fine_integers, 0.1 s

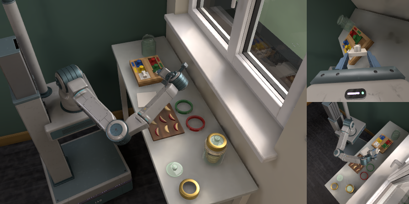R 516 -120 114, 13 85 -52, 59 -49 -64, 57. Base. Camera -58 -1118 1079, 32 63 -71, 89 -46 -1
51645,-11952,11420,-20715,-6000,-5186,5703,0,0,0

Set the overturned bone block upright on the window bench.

51724,-12683,10502,-19976,-8703,-6721,5026,0,0,0
